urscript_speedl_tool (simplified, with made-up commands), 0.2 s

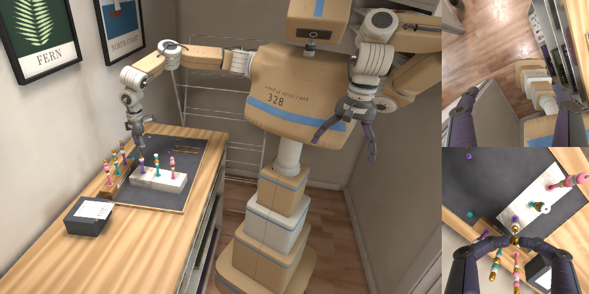R -312 634 941, 0 100 0, 53 0 -85, 11, tips 0 -16 129, 0 12 130. L 340 388 612, 0 100 0, -82 0 57, 126, tips 0 75 146, 0 -74 147. Base. Camera 806, 2 54 84, 100 -4 0

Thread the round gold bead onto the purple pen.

right: speedl(in_tool([0.001, -0.001, 0.031, 0.00, 0.00, 0.00]), a=5)
right: rq_move(255)
right: set_thumb([0.000, 0.000, 0.000])
right: set_index([0.000, 0.000, 0.000])
left: speedl(in_tool([0.000, 0.000, 0.000, 0.00, 0.00, 0.00]), a=5)
left: rq_move(0)
left: set_thumb([0.000, 0.000, 0.000])
left: set_index([0.000, 0.000, 0.000])
set_base([0.000, 0.000, 0.00])
